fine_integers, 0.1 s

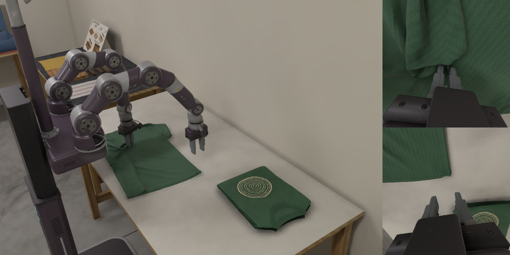R 523 -261 159, 0 0 -100, 100 0 0, 37. L 363 193 28, -1 1 -100, 95 30 -1, 13. Base. Camera -257 -1529 1137, 44 74 -50, 84 -54 -6
52272,-26121,15891,22181,22185,38,3749,36328,19257,2831,-18461,-25290,4,1340,0,0,0

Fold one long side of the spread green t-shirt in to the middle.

52274,-26107,15900,22186,22190,32,3749,36352,19216,2867,-18454,-25280,9,1040,-11,-4,-1
